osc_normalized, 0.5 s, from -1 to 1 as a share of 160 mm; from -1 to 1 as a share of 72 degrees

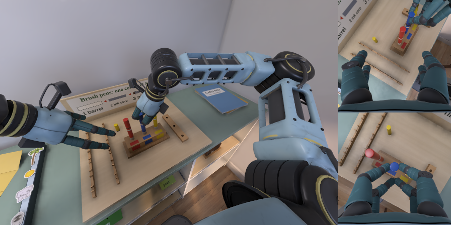R 436 -124 168, 36 21 -91, 50 -87 0, 12, tips 19 -14 131, 19 14 131, -19 6 130, -19 -5 130. L 422 37 210, 29 -49 -82, -86 -51 0, 112, tips 18 65 131, 19 -65 131, -19 -65 131, -19 65 131. Base. Camera 125 -43 470, 64 -38 -67, -51 -86 0

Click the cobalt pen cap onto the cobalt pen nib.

[0.001, 0.001, 0.004, 0.000, 0.000, 0.000, 0.50, 0.000, -0.092, 0.019, 0.000, 0.118, 0.027, 0.000, 0.130, 0.027, 0.000, -0.137, 0.028, 0.000, 0.000, 0.000, 0.000, 0.000, 0.000, -1.00, 0.000, 0.000, 0.000, 0.000, 0.000, 0.000, 0.000, 0.000, 0.000, 0.000, 0.000, 0.000, 0.000, 0.000, 0.000]
